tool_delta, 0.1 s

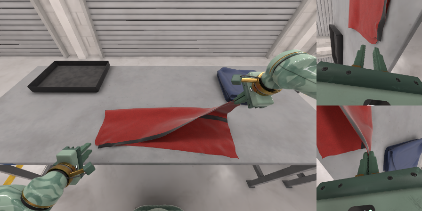R 317 358 339, 0 92 39, -1 -39 92, 2. L -284 489 197, 0 59 81, 0 81 -59, 20. Base. Head 0 49. Camera 1351, 0 75 66, 100 0 0

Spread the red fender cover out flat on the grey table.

R502519498507500500498 L500500500500500500500 B500500500 E499500
